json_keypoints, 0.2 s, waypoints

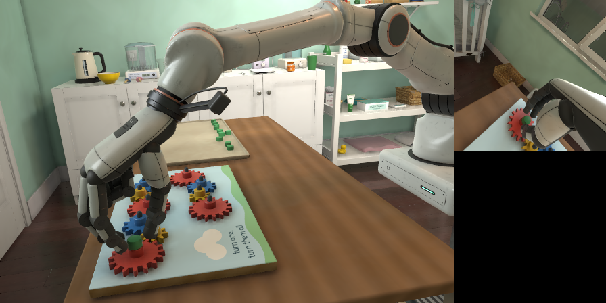R 870 296 66, -1 0 -100, 96 27 -1, 26, tips 21 43 176, 34 90 178, 8 90 178, -14 59 86, -31 56 79. Base. Camera 797 786 348, -15 -94 -31, -98 18 -5
{"arm": {"points": [871.0, 296.3, 186.4, 848.0, 289.6, 66.5, 892.5, 302.3, 66.2], "thumb": [20.6, 42.7, 176.2], "index": [34.0, 90.2, 178.3], "middle": [8.4, 90.4, 178.1], "ring": [-13.8, 59.2, 85.7], "little": [-30.7, 55.7, 78.6]}, "base": [0.0, 0.0, 0.000]}

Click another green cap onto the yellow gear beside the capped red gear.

{"arm": {"points": [872.0, 296.2, 193.9, 849.0, 289.6, 74.1, 893.3, 302.2, 73.8], "thumb": [20.9, 42.5, 176.0], "index": [33.9, 90.4, 178.3], "middle": [8.4, 90.5, 178.1], "ring": [-13.8, 57.0, 92.4], "little": [-29.7, 55.7, 80.9]}, "base": [0.0, 0.1, 0.000]}
